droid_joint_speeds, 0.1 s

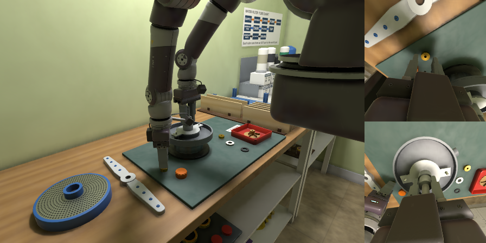R joints -24 59 19 66 -1 37 24, 509 5 1001, 0 -1 -100, 0 -100 1, 31. L joints -3 56 37 71 -1 16 54, 458 168 913, 0 1 -100, 76 -65 -1, 36. Torso joints 917. Base. Camera -6 497 1266, 69 -62 -36, -68 -74 -3

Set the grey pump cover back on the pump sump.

[0.00, 0.00, 0.00, 0.00, 0.00, 0.00, 0.00, 0.78, 0.00, 0.15, -0.01, -0.10, 0.00, -0.03, 0.00, 0.61, -0.002, 0.000, 0.000, 0.00]
